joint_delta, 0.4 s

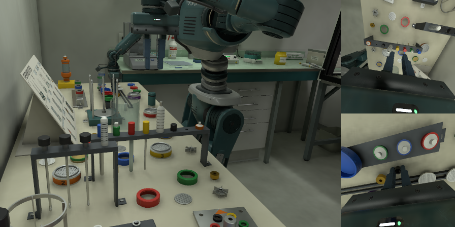R joints 78 80 -121 85 -88 47 4, 336 -532 14, 0 0 -100, 2 -100 0, 15. L joints 98 84 -81 112 -84 106 -65, 363 417 332, 0 1 -100, 100 -6 0, 22. Torso joints 495. Base. Camera 558 1124 449, -31 -89 -32, -95 31 5

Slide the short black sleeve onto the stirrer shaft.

R541539530546474575507497 L500499500499500500500500 B500500500
